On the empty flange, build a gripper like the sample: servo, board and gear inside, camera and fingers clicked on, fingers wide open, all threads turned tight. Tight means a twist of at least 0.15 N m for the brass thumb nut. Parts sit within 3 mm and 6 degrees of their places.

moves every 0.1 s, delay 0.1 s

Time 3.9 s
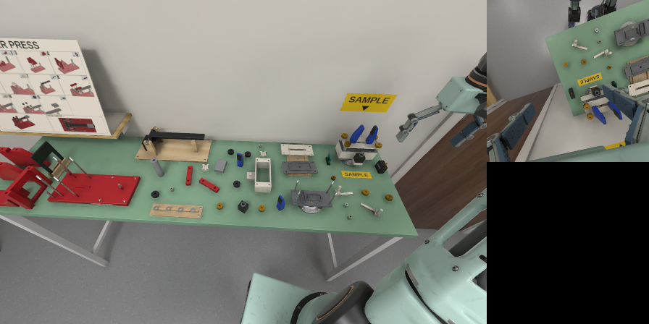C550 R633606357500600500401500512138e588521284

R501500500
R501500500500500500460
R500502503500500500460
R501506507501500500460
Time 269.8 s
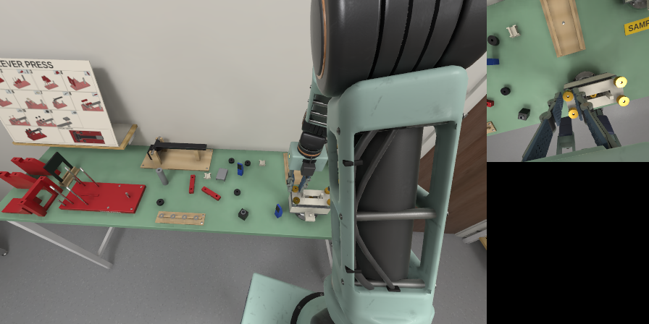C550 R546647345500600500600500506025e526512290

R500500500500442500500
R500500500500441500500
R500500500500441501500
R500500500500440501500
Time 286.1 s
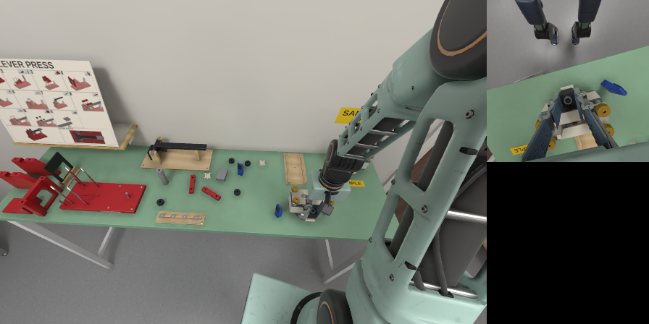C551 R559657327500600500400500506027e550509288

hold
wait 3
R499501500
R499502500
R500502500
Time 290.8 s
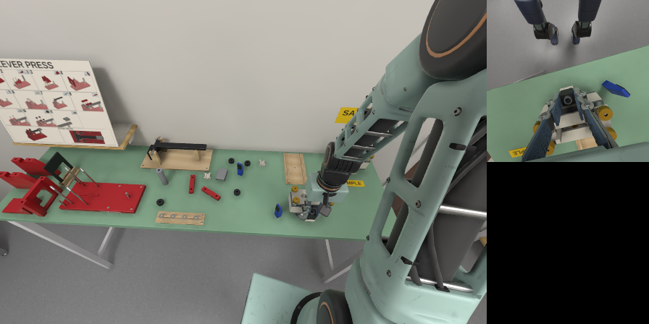C550 R559660327501600500400501506027e549510291

R500503502
R501502501
hold
R501503500
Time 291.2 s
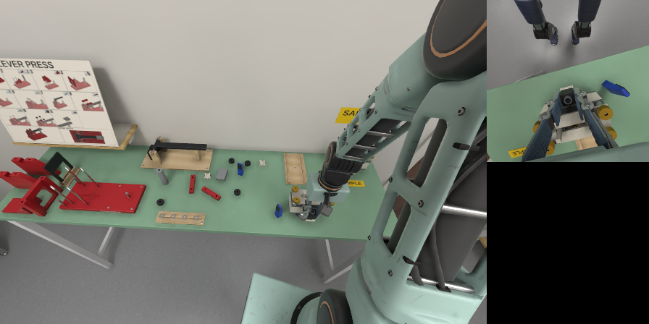C550 R559659327500600500400500506027e550510290

hold
hold
R502502500
R503503499
hold
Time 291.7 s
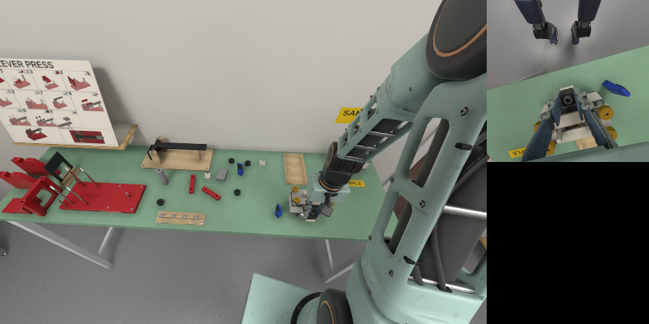C550 R559659327500600500400500506027e551510290

R503502498
R504503498
R504503497
R504503495
R505503494
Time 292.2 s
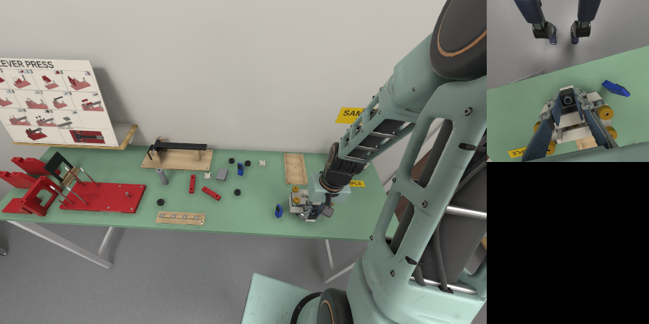C550 R559659327499600501400499506027e551510290

R504503495
R501500500500500500500
hold
hold
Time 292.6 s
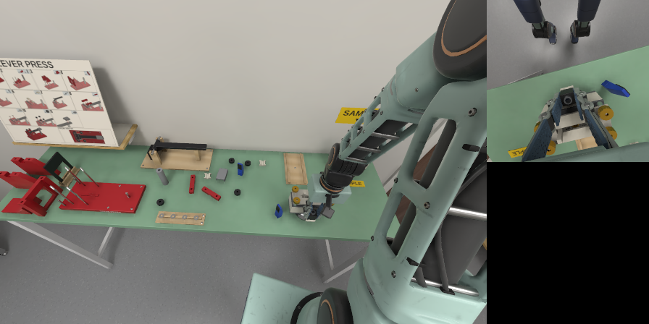C550 R559659327499600502400499506027e551510289

hold
hold
R501503499
R501505499
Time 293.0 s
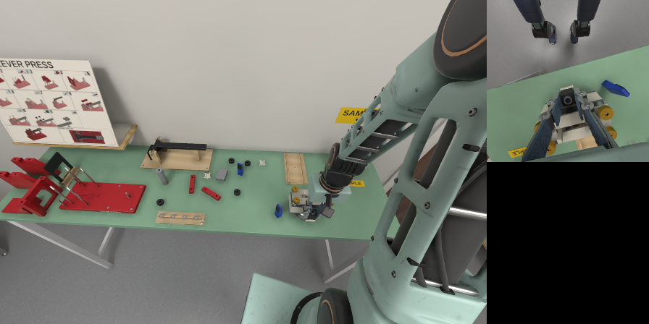C550 R559660327499600502400499506027e551510290

R501507500500501500500
R501508500
hold
hold
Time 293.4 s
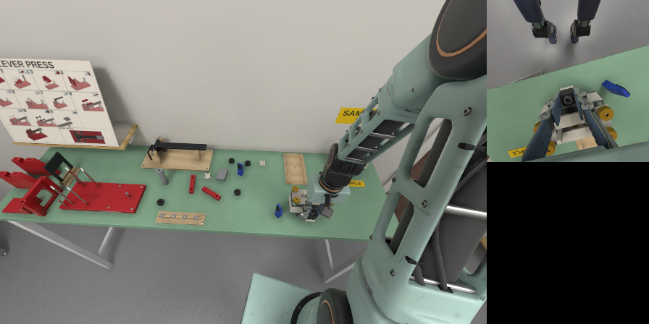C550 R559660327499600501400499506027e551510291

R501504499
R501501499
R501499499
R501498499
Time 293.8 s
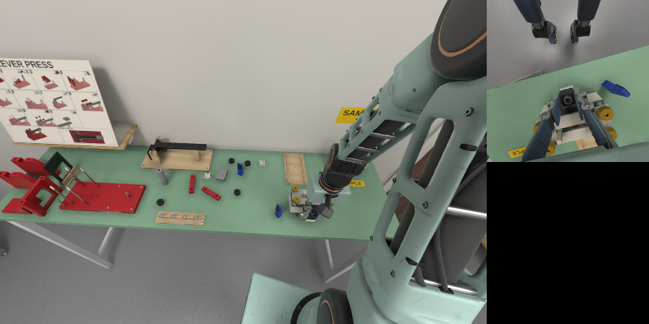C551 R559660326499600501400499506027e551510289

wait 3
R501499499500501500517
R501500499
hold
hold
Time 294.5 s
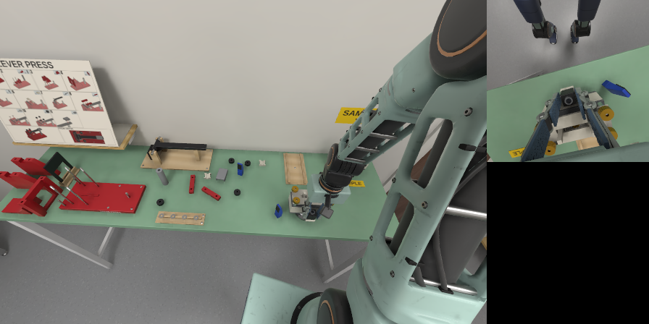C550 R559660326500600501400500507044e551510290

hold
hold
hold
R500491500
R500481500
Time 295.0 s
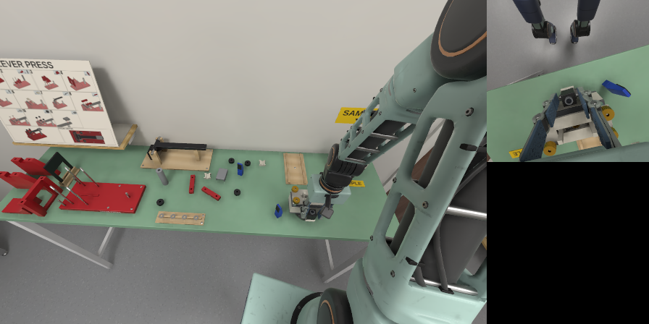C551 R559659326499600501400499507044e551510290

R500470500
R499463501499502500500
R493467502499508500500
R485476504499516500500
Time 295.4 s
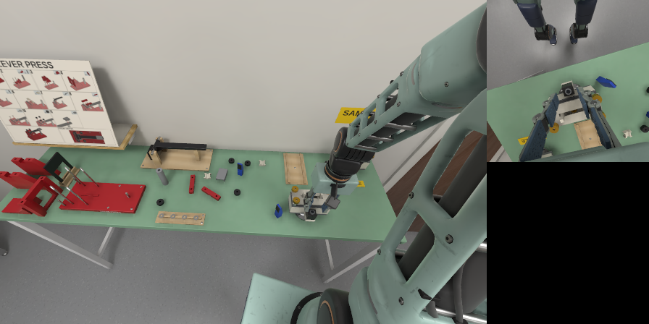C550 R558644327500600501401499512044e547504275

R475488507499527500500
R468497508499536500500
R463500509499541500500
R462501510499542500500
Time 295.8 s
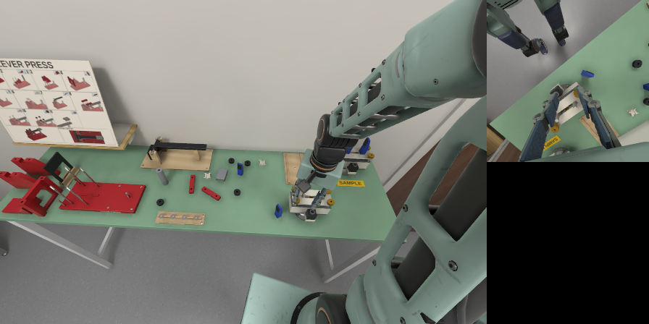C550 R545641330500600500418500558044e541503274

R467503508500537500500
R474506506500529501500
R485511504500517501500
R494515502500508500500
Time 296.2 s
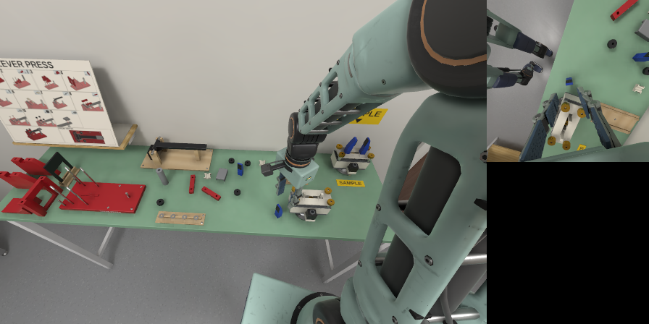C550 R534644333500600499450501587044e536505279

R498511500
hold
hold
hold
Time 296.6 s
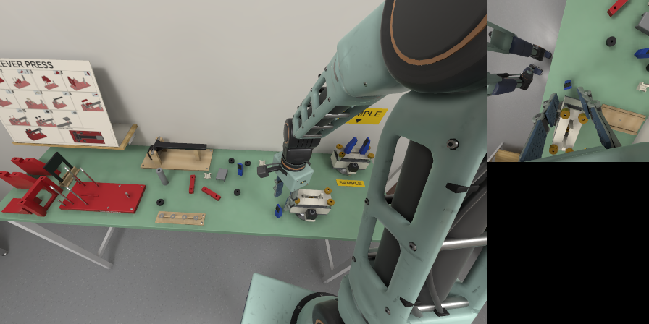C550 R533646333501600500452501588044e535506281

R499508501500501501492
R499516500
R500520500
R500520500
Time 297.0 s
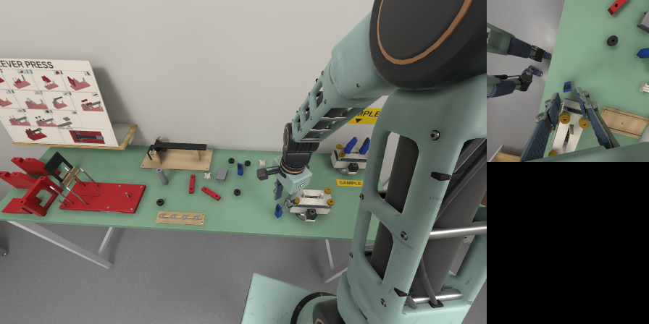C551 R533652333500600499453501588036e535508286

R500520500
R500519500
R500518500
R500515500
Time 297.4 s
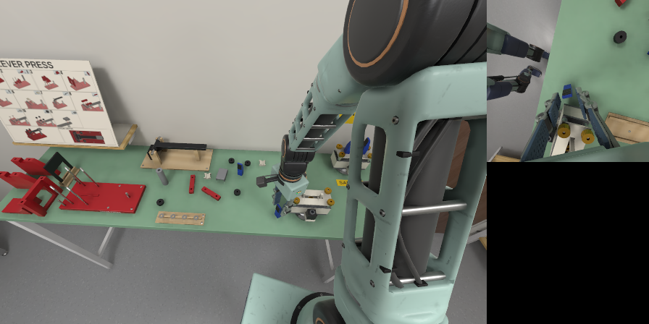C550 R533661333500600499453501588036e534513294

R500508500
R500503500
hold
hold
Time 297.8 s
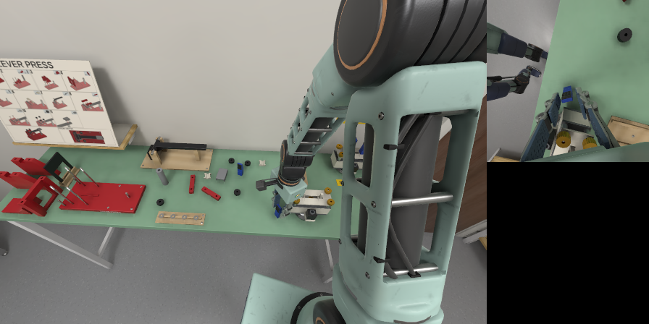C550 R533663333500600499453500588036e534514296

R500500500500501500473
hold
hold
hold
hold
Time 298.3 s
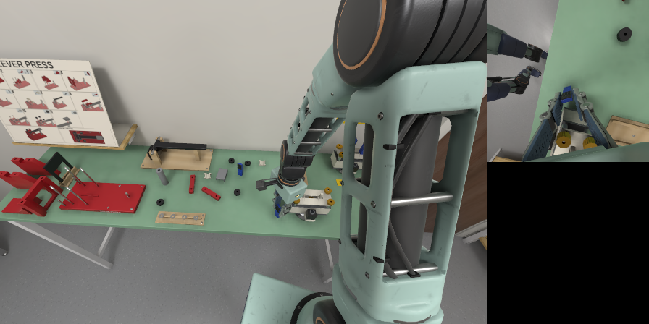C550 R533663333500600499454500589019e534514296

hold
hold
hold
R500498500
R500489500
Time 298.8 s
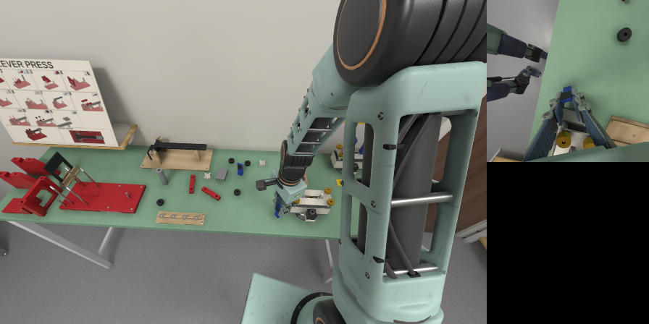C551 R533663333500600499454500589019e534514296

R500477500
R500462500
R500452500
R502447500500501500500
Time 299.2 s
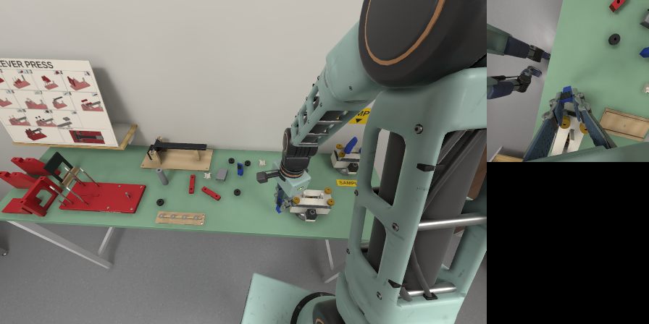C550 R533647333500600500454500589019e535506282

R506449501500502500500
R517456503499507500500
R529470505499513500500
R541487507499519500500
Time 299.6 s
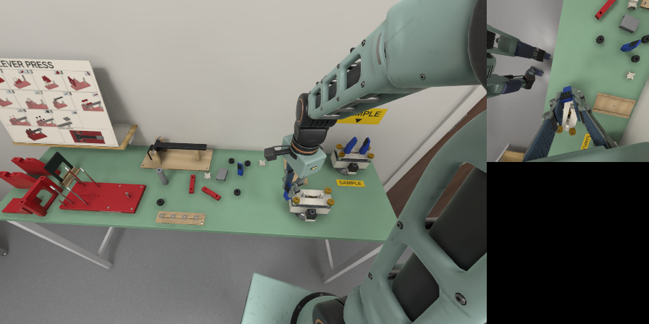C550 R540629334499600500464499593019e539501268

R550500508499523500500
R550506508500524499500
R547507507500522499500
R534507505500515499500
